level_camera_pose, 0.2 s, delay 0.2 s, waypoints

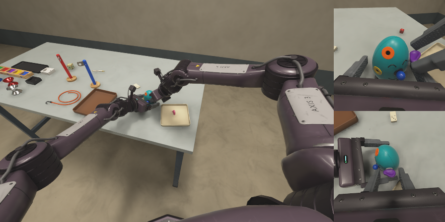R -60 509 557, -40 80 45, 74 0 67, 42. L -93 554 593, 58 41 70, 77 0 -64, 100. Camera 1385, 0 74 68, 100 0 0
R485627389460580545574500567042 L477638398558541570577500436100

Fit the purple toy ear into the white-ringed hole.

R496612376460580545575500566042 L464628383558542569576500436100
